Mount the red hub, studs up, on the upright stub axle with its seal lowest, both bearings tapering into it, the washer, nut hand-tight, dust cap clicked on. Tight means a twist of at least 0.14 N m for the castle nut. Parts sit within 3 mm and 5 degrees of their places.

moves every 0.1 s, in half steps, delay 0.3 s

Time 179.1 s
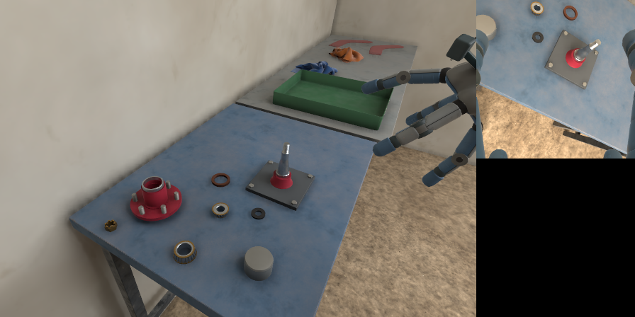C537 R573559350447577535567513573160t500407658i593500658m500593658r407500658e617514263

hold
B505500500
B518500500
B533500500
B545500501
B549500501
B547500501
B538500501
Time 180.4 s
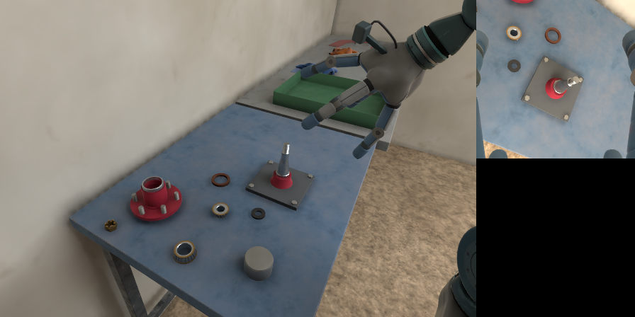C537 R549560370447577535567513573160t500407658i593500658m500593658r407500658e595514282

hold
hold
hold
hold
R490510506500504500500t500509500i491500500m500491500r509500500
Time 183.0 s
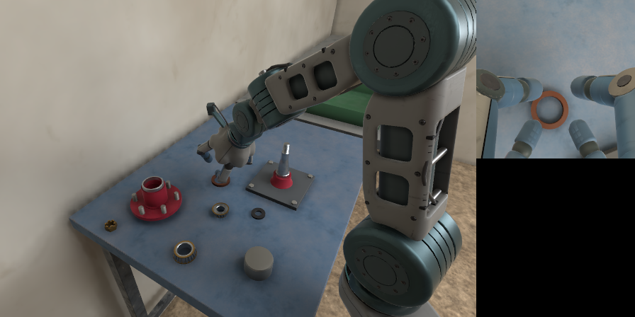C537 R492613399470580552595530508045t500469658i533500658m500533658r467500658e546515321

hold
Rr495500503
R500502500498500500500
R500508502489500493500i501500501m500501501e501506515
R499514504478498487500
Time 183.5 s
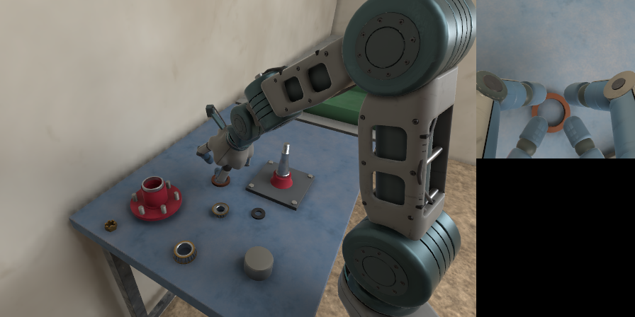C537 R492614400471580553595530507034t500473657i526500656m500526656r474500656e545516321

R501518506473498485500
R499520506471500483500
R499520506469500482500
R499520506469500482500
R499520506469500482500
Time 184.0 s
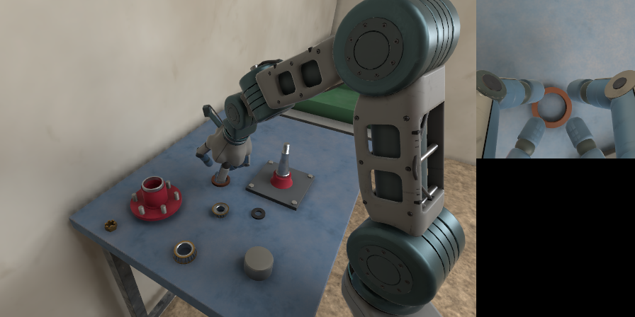C537 R492617400477588542597524504038t500472657i529500658m500529658r471500658e543518326

R499522506469498482500
R499522504469498482500
R499522504471500485500
R500520502482500490500
R500518500493500496500
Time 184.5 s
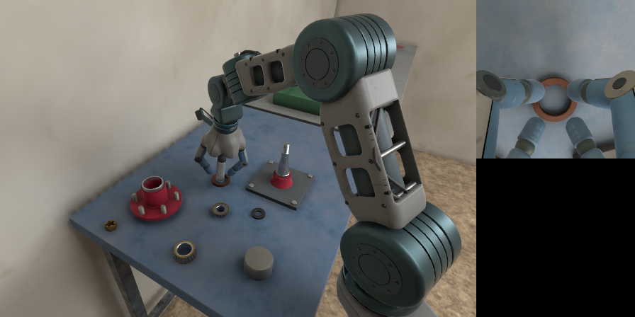C537 R492622401492599515600508500038t500472657i529500658m500529658r471500658e534526338

hold
hold
hold
Rt500505500i495500500m500495500r505500500
hold
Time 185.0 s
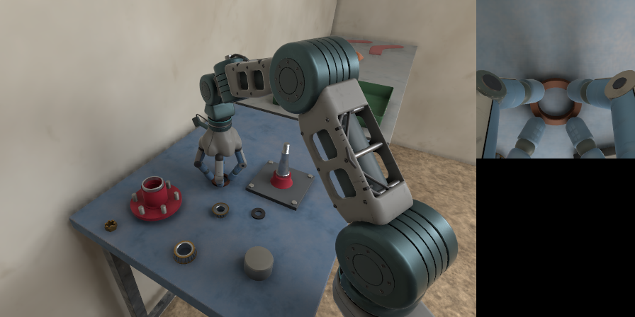C537 R492626401499600500600501499038t500472657i529500658m500529658r472500658e529533345

Rt500505500i494500500m500494500r506500500
R500506500t500500499i494500499m500493499r507500499
Rt500500499i499500499m500493499r507500499
Rm500498499r507500499
Rt500504499i494500498m500495498r505500498
R500508500500500500500
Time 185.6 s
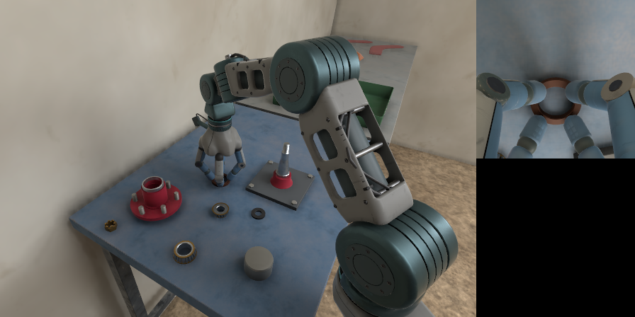C537 R492626401500600500600500499033t500473658i527500659m500525658r475500658e529533345

hold
Rt500503499
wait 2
R500496500
R502484500
R504462501500502500500
R511446498
R521430499500506500500
R535422498500510500500
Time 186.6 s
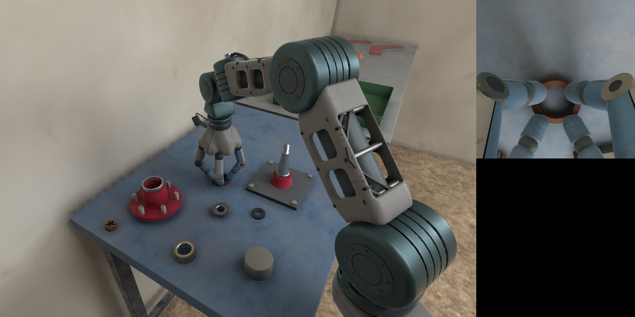C537 R492625401500600500600500499031t500474657i526500658m500525658r476500658e529533345

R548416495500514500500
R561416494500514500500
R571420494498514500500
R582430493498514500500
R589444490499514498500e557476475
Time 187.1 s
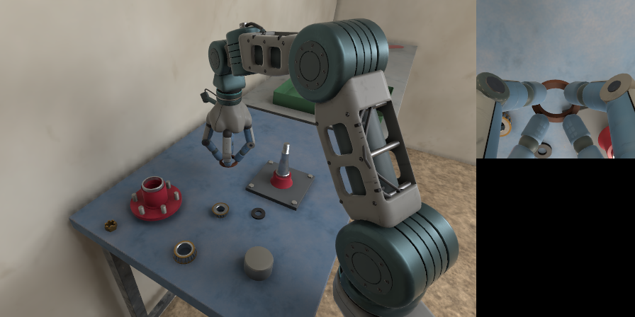C537 R499606400500600501600501492030t500475657i525500658m500524658r477500658e536526339

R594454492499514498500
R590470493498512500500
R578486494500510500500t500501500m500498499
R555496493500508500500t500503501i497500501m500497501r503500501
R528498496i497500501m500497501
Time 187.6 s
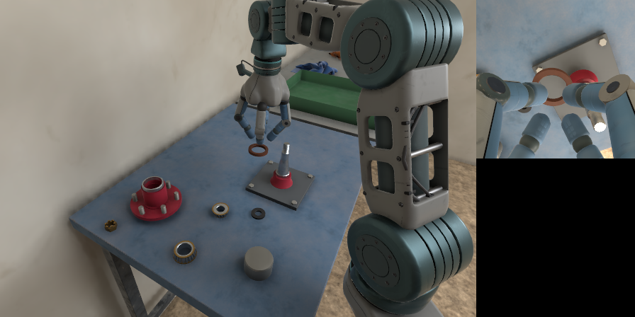C537 R521589398500600501598500479026t500476657i522500657m500521657r479500657e550518332

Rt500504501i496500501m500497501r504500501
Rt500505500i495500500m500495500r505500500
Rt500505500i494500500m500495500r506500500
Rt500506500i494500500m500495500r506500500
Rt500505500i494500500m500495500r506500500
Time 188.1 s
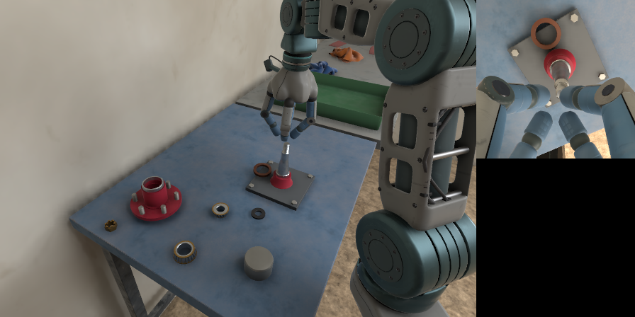C537 R533587397499600501597501474019t500480658i519500658m500518658r482500658e556516328

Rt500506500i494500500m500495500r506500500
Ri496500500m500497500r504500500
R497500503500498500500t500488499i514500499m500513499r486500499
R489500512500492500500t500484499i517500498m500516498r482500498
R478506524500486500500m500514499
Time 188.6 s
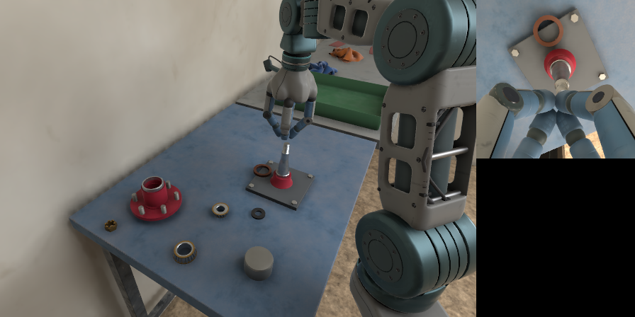C537 R533587397500600500597500474006t500487658i511500658m500512658r489500659e556516328

R469514534500478500500
R464528539500472500500
R464548539500468500500
R472566530500468500500
R483574521500474500500
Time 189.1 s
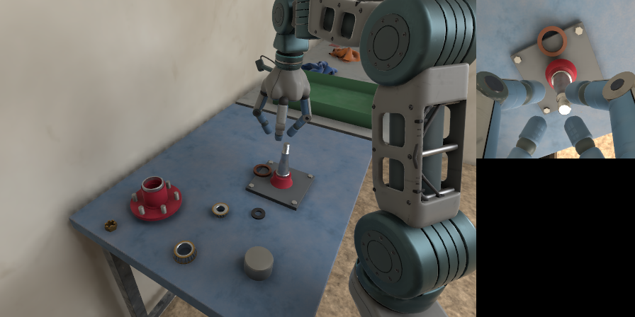C537 R529588401500600500599500484036t500472658i527500657m500527657r473500657e553519333

R491572512502484500500
R495564505
R498550501502498500500
R500534500
R500520500
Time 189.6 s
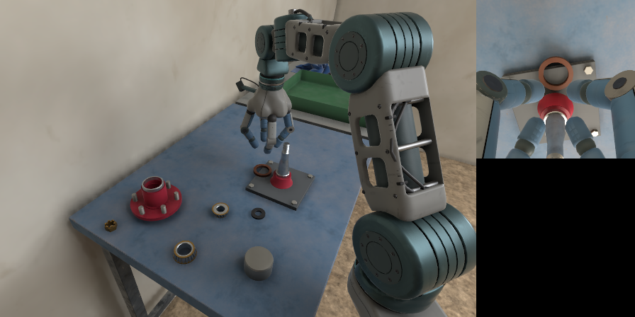C537 R523605409500600499600500508037t500472658i528500657m500528658r471500657e548525343

hold
hold
hold
hold
R500508500
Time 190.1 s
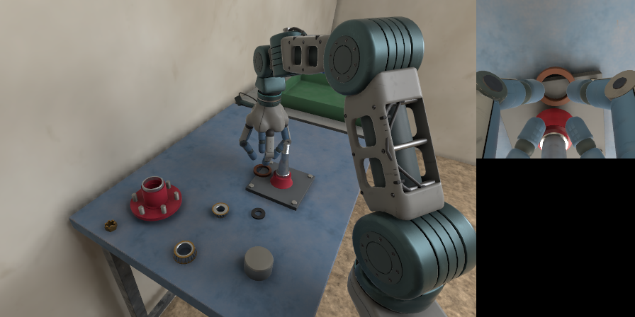C537 R522613409500600500600500509037t500472658i528500657m500528658r471500657e548526345

R500518500
R500530498
R500536498
R500534500
R500528500
R500520498
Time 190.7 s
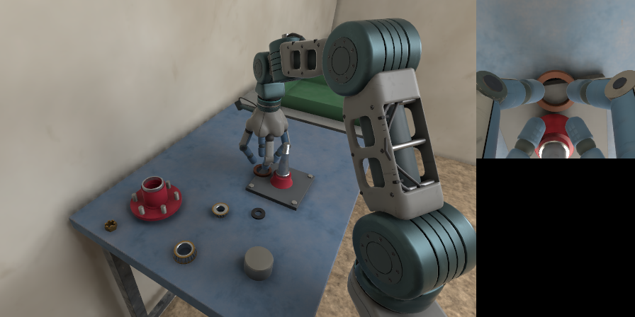C537 R523618409500600500600500509037t500472658i528500657m500528658r471500657e547527345

R500514500
hold
hold
R500504500t500505500i496500500m500495500r505500500
hold
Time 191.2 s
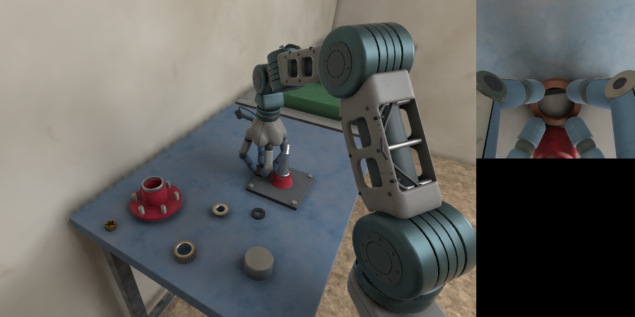C537 R522623409500600500600500509037t500472658i528500657m500528658r471500657e547529347

Rt500506500i496500500m500494500
Rt500502499i501500500m500493499
Rm500492499r500500499
Rm500492499
R500506500498500500500t500505499i496500499m500495498r504500499
R498506500t500506498
Rr504500499
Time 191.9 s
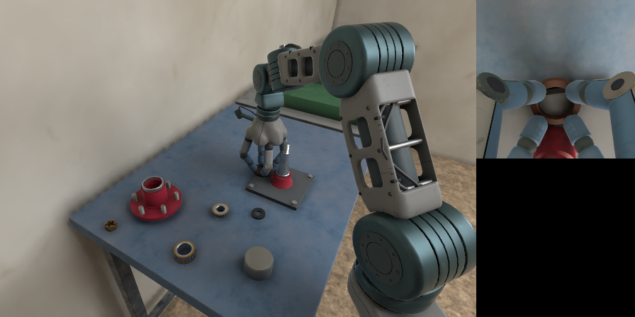C537 R523623409500600500600500509033t500473658i527500658m500525659r474500657e547529347

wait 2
R500496500
R500486500
R500470500
R500458498
R500446500
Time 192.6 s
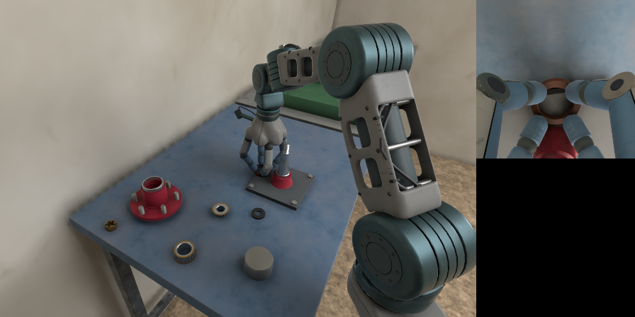C537 R522623409500600500600500509031t500475658i527500658m500525658r475500658e546529347

R500434500e511488486
R500424500500506500500
R502418499500512500500
R506416493500520500500
R513420487498526500500
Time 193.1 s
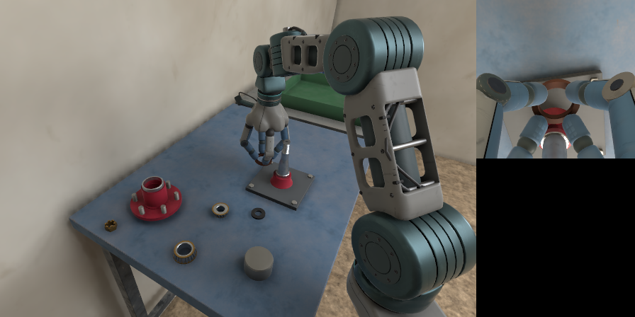C537 R522611409500600500600500509028t500476657i527500658m500523658r475500657e548526344

R528432476498530500500
R538452468500528500500
R542474463500524500500
R541492465498520500500
R533502475498514500500
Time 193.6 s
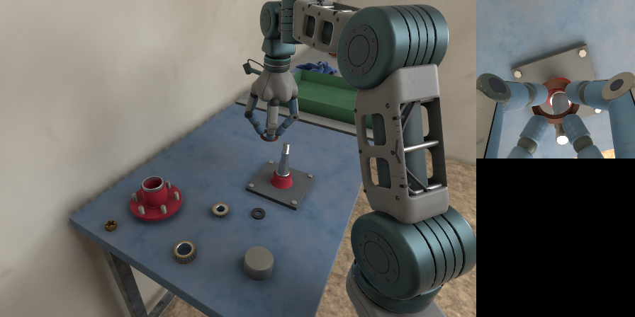C537 R526590406500600500599500490028t500476657i526500658m500523658r475500657e550521338

R520504484498510500500
R509502490
R503502497500502498500
hold
hold
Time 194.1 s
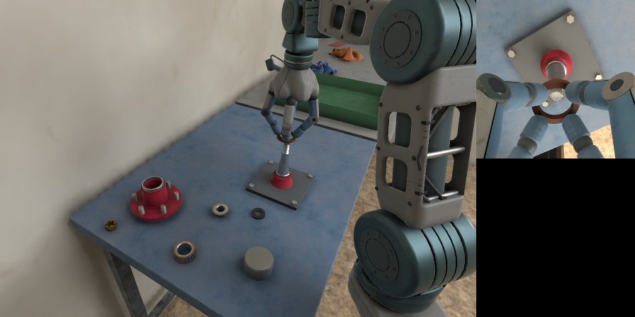C537 R535587398500600500596500473028t500476657i526500658m500523658r475500657e556517329

R498510500
R500522498
R500538500
R500550500e506504510
R500558500
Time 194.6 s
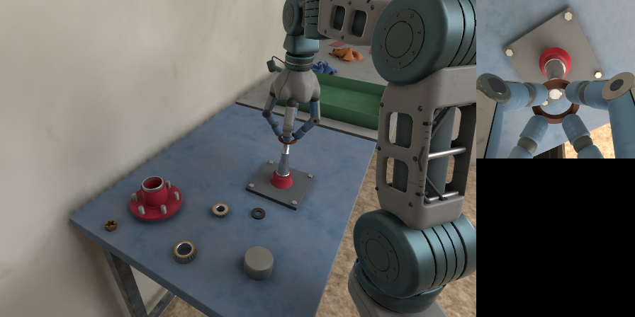C537 R535588397500600500596500472028t500476657i526500658m500523658r475500657e556516329

R502558500
R500554500
R498548500
R500540500
R500532498
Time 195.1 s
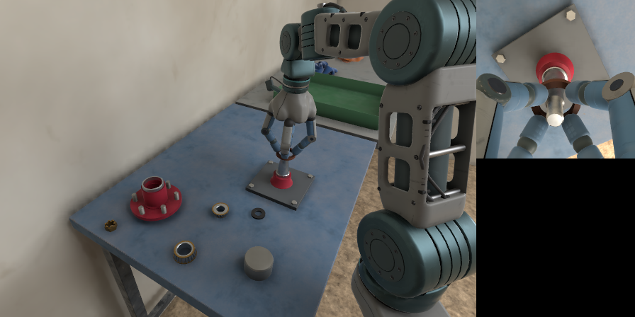C537 R535601398501600500596499472025t500477657i526500658m500522657r475500657e556518331

R500526498
R500520500
R502516500
R502512500
R502508500
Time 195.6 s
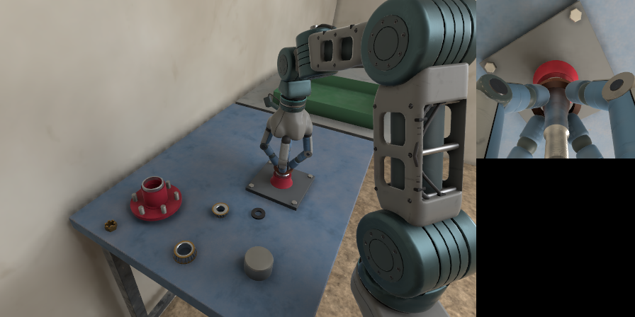C537 R535612397500600500596500473023t500478656i527500658m500521657r475500657e555519334

hold
hold
hold
Ri497500499r503500499
Rt500501500i499500500m500499500r501500500
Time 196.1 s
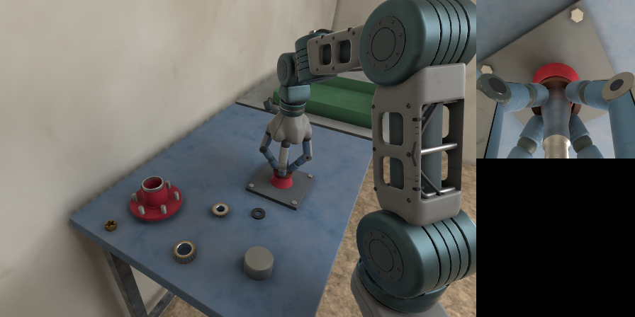C537 R535614397500600500596500473026t500477657i527500658m500522657r475500658e555519335

Rt500499500i501500500m500501500r499500500
R502504500t500498500i502500500m500502500r498500500
R500508500i501500500r498500500
R500508500r499500500
R500506500
R500504500
R500504500
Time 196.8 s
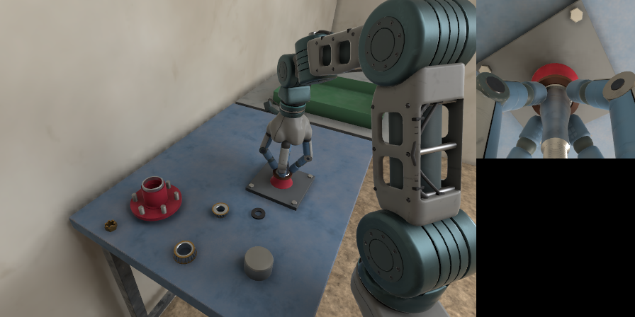C537 R535615397500600500596500472030t500475657i528500658m500524657r473500658e555519335

hold
hold
R500486500t500494500i505500500m500507500r494500500
R500468500t500484500i513500500m500517500r487500500
R500444500t500486500m500515500
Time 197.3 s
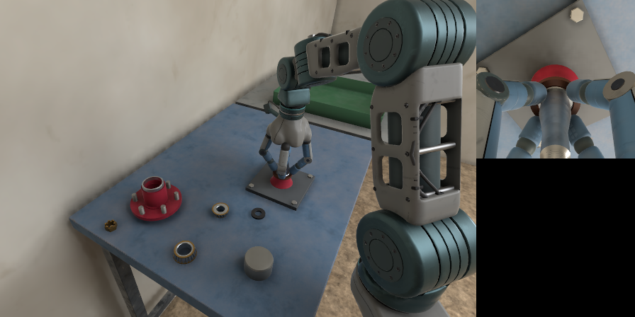C537 R535616397500600500596500472030t500475657i528500658m500524657r473500658e555520335

R500426498t500492500i508500499
R500414500
R497416497m500501500
R485436486500498500500
R470460470502496500500
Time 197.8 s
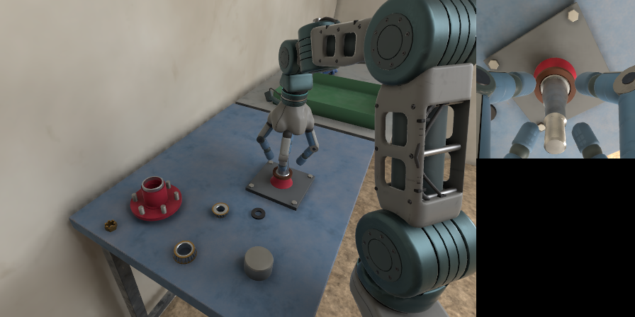C537 R535605397500600500596500472060t500460657i540500658m500539657r461500658e556518331

R450482451509488504500e504484448
R435498435515482506500e508482430
R429508426519478507500e510486422
R424516422520476509500
R424524422520474509500
